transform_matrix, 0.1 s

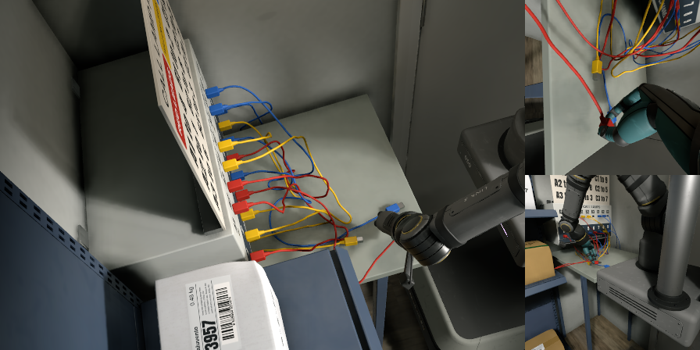R 358 64 893, -39 -13 -91, 54 -83 -12, 4, tips 13 27 104, 13 51 105, 6 37 54. Base. Camera 565 491 1883, 2 -54 -84, -96 22 -17
matrix: 0.742 0.542 -0.395 0.358 0.539 -0.832 -0.129 0.064 -0.398 -0.118 -0.910 0.893; gripper: 0.004; thumb: 0.013 0.027 0.104; index: 0.013 0.051 0.105; middle: 0.006 0.037 0.054
base: 0.000 0.000 0.000

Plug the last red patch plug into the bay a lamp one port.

matrix: 0.520 0.706 -0.480 0.377 0.764 -0.637 -0.109 0.064 -0.383 -0.310 -0.870 0.928; gripper: 0.000; thumb: 0.015 0.039 0.100; index: 0.015 0.038 0.101
